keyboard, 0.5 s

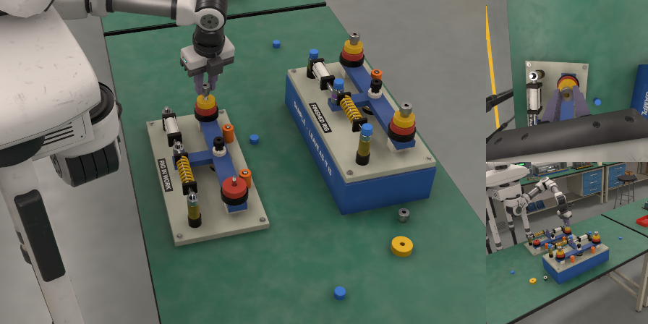R -92 898 1242, -10 98 18, 86 0 50, 22. Base. Camera 1837, 0 67 74, 100 1 0

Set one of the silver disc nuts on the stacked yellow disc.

> d1 f6 z24
